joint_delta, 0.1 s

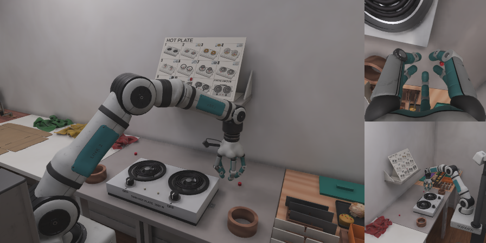R joints 29 35 77 0 67 13, 613 -319 87, -1 1 -100, 74 -67 -2, 39, tips 0 -27 146, 26 -9 147, 16 23 146, -16 22 146, -27 -9 146. Torso joints 594. Base. Camera -232 -540 609, 84 43 -33, 45 -89 -1

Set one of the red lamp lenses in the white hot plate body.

R497591388498511499500t500501500i500500499m500500500r500500500l500500500 B500500500
